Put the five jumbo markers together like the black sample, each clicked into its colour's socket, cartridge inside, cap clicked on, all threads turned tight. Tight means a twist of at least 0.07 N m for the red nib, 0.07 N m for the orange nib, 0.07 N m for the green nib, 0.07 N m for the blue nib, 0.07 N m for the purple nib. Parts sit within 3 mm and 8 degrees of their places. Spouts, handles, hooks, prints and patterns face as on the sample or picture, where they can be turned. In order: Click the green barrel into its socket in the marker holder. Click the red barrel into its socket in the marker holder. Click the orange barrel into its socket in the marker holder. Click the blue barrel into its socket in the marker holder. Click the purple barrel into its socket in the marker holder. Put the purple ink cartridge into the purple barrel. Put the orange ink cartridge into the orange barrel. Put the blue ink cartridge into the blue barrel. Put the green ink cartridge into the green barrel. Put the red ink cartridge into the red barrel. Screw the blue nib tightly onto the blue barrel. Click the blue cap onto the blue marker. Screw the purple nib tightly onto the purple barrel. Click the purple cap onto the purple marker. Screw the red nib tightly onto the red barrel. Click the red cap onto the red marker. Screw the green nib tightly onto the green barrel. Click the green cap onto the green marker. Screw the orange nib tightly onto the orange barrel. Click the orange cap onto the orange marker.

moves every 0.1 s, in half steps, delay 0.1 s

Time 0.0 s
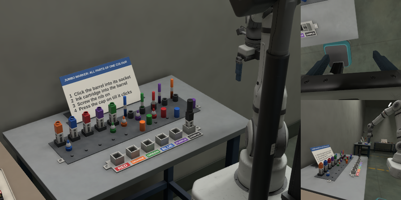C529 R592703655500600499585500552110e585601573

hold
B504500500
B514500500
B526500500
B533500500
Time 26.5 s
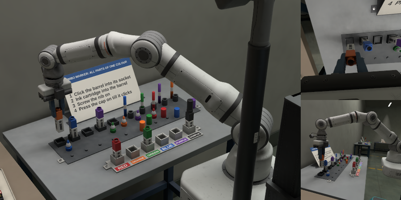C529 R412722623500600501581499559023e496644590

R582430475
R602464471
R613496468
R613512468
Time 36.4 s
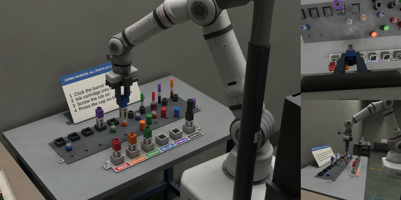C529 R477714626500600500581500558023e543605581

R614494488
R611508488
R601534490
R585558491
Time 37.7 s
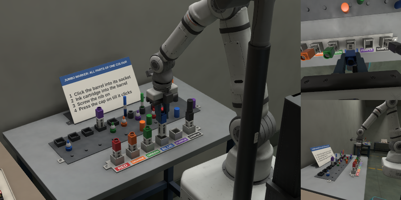C529 R507730622501600500581499558023e553602579

R500506500
R500520500
R500530500
R500534500
R500530500
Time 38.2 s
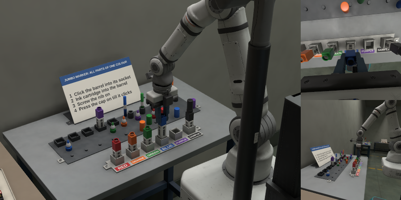C529 R507733623501600500581499558023e551603581

R501526499
R500522500
R500518500
R500518500
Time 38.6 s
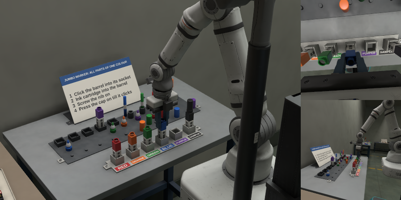C529 R507738622501600500581500558023e548604584

R500516500
R500514500
R500514500
R500516500
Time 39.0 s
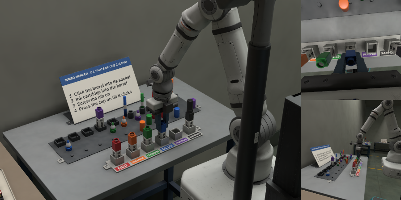C529 R507740622501600500581500558023e546605586

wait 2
R500508500
R500502500
R500498500
hold
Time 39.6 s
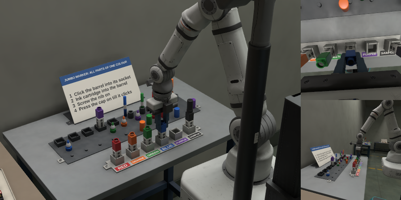C529 R507740622501600500581500558023e547605585

R500496500
hold
hold
R500500500
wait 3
R500500500500500500514
hold
hold
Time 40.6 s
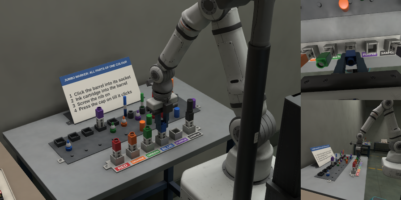C529 R507740622501600500581500558023e547605585

hold
hold
hold
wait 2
R501472499
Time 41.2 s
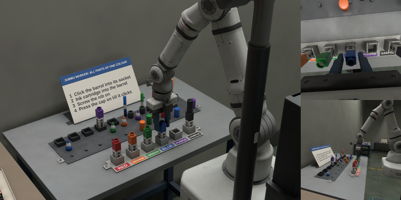C529 R507740623501600500581500558037e547605585

R499442501
R486414506
R469408513
R439422525
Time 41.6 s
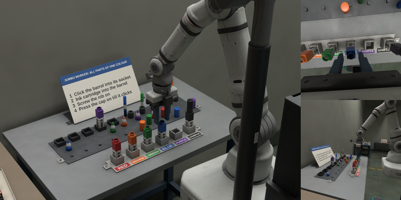C529 R507730623501600500581500558037e552602580

R415446536
R399472545
R393488549
R393498546
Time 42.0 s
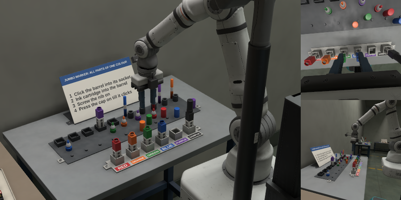C529 R489718631501600500581499558037e545605584

R393504546
R392510547
R394516547
R396522546
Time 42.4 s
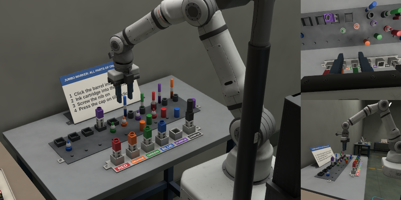C529 R470718639501600500581499558037e533612590

R401530543
R421538536
R444542525
R472534513
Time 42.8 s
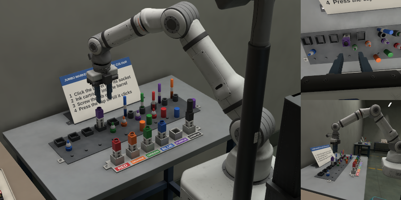C529 R449725648502600500581499558037e516627600

R487524505
R496512502
R500506500
hold
